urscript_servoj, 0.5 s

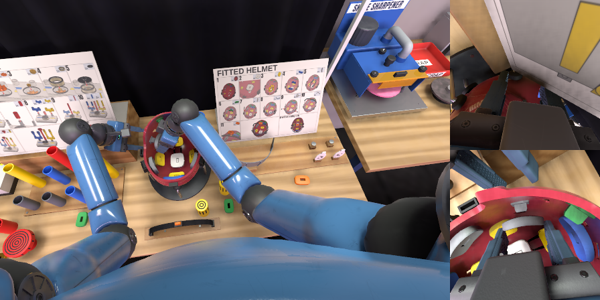R joints -32 24 86 18 -86 -37, 531 151 120, 16 47 -87, 95 -32 0, 59. L joints 18 13 99 36 -99 58, 555 235 121, 32 -51 -80, 83 -26 50, 52. Torso joints 677. Base. Head -8 61. Camera 95 -9 805, 48 -7 -88, -14 -99 0
servoj([-0.5630, 0.4132, 1.4949, 0.3177, -1.4958, -0.6447]) # right
rq_move(96) # right
servoj([0.3174, 0.2206, 1.7327, 0.6330, -1.7332, 1.0153]) # left
rq_move(115) # left
set_torso([0.677])
set_base([0.000, 0.000, 0.0000])
set_head([-0.1404, 1.0684])

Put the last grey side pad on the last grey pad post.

servoj([-0.5756, 0.4352, 1.4657, 0.3028, -1.4943, -0.6365]) # right
rq_move(122) # right
servoj([0.3118, 0.2203, 1.7357, 0.6330, -1.7367, 1.0139]) # left
rq_move(223) # left
set_base([0.000, 0.000, -0.0001])
set_head([-0.1392, 1.0681])
